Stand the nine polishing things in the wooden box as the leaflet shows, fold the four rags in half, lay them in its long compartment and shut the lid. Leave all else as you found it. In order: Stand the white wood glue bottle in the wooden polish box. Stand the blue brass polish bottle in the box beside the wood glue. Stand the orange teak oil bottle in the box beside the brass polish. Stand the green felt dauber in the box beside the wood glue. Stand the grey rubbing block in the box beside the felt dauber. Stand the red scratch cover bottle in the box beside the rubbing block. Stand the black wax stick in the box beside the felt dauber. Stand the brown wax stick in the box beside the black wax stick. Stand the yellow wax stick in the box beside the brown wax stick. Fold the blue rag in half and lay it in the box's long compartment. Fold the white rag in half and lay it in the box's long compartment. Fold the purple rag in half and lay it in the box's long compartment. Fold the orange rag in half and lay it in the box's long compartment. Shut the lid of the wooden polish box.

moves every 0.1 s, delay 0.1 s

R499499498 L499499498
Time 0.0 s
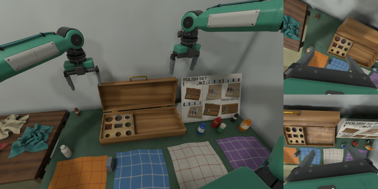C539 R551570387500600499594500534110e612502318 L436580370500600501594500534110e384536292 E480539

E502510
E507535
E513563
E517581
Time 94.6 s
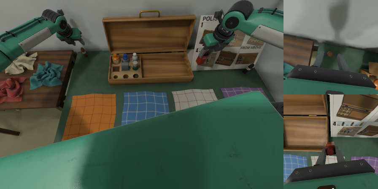C562 R575611370496598517597500524030e649557300 L404626411498591542600500505045e375564299 E485562

R453499500500503500500
R453498500500503500500
R453498500500503500500
R454499501500503500500
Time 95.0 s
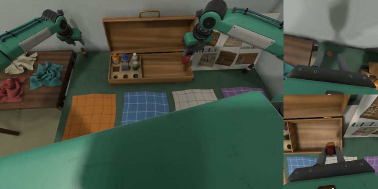C562 R557611370497598517598500519030e641564312 L404626411498591542600500505045e375564299 E485562

R453499500500503500500
R453498500501503500500
R454498501501503500500e462510531
R453499501500502501500e459508530
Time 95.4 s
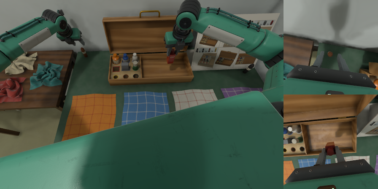C562 R534611371498598518599500514030e621573331 L404626411498591542600500505045e375564299 E485562

R454499500500502501500
R454499500500503500500
R454498500500503500500
R453498500501502500500
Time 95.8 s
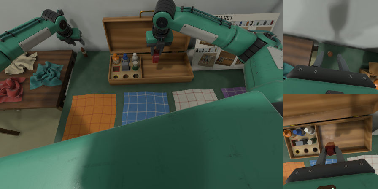C562 R513611372498599517599500510030e603576342 L404626411498591542600500505045e375564299 E485562

R454498501501502500500
R453499501500502500500
R454499500500502501500e454501513
R455499500501502501500e456498511
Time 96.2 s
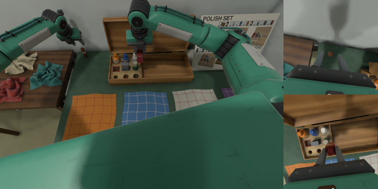C562 R495611372499599517600499507030e587578347 L404626411498591542600500505045e376564299 E485562

R455498501
R454499501
R455500500
R459505500
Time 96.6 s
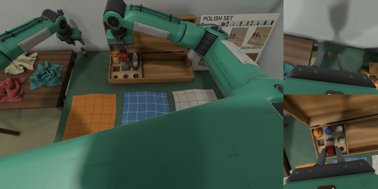C562 R472611373499598518600500506030e563577352 L405626411498591542600499505045e376564299 E485562

R464512500
R478520500
R491524500e491508497
R499519500
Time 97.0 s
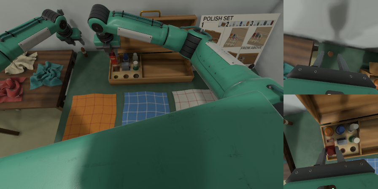C562 R461619374499598518600500506030e553580351 L405626411498591542600499505045e376564299 E485562

R501513499
R502507499
hold
hold
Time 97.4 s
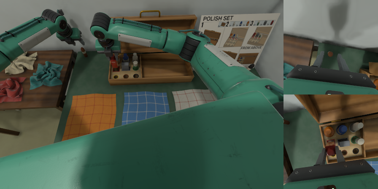C562 R461623374499598518600500506030e553581350 L405626411498591542600499505045e376564299 E485562

R501498499
hold
hold
hold
R502498500
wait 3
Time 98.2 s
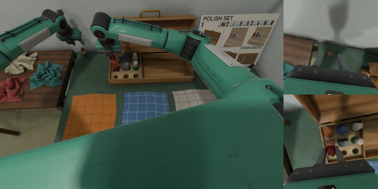C562 R461623374499598518600500506030e554581350 L405626411498591542600499505045e376564299 E485562

R501501499
R501503499
R501504499
R501504499
R501505499
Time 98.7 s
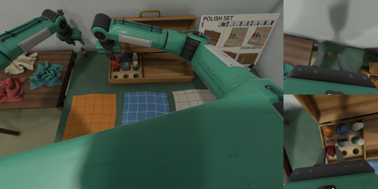C562 R461624374499598518600500506030e554582350 L405626411498591542600499505045e376564299 E485562

R501505500499500500500
R501504500
R501504499
R501505499
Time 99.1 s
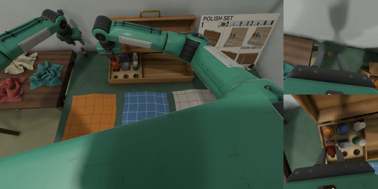C562 R462626374499599517600500506030e554583349 L405626411498591542600499505045e376564299 E485562

R501505499
R501504499
R501504499
R501504499
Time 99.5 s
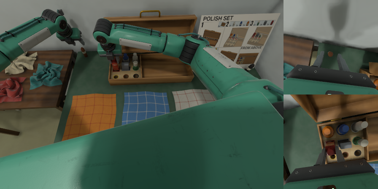C562 R462629374499599517600500506030e554585349 L405626411498591542600499505045e376564299 E485562

R501504499
R501504499
R501505499
R501505500
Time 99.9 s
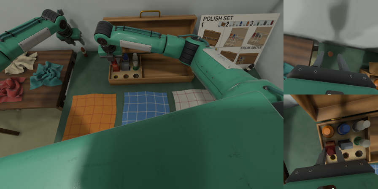C562 R462632374499599517600500506030e554586348 L405626411498591542600499505045e376564299 E485562

R501505500500500499500
R501505499
R501504499
R501504499
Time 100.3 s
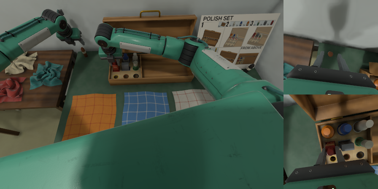C562 R462634374499599517600500506030e554587348 L405626411498591542600499505045e376564299 E485562

R501504499
R501504499
R501504499
R501505499
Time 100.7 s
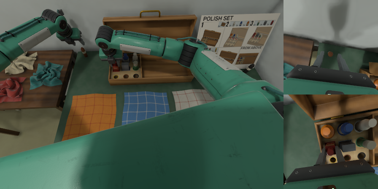C562 R461637374499599517600500506030e554588347 L405626411498591542600499505045e376564299 E485562

R501504499
hold
R501499499
hold
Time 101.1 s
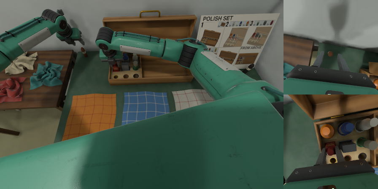C562 R461637374499599517600500506030e553588348 L404626411498591542600499505045e376564299 E485562

hold
hold
hold
hold
R501499499500500500510
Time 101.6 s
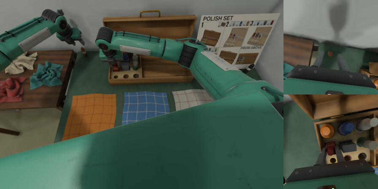C562 R461637374499599517600500506030e553588347 L405626411498591542600499505045e376564299 E485562

R501499499500500500508
hold
hold
hold
hold
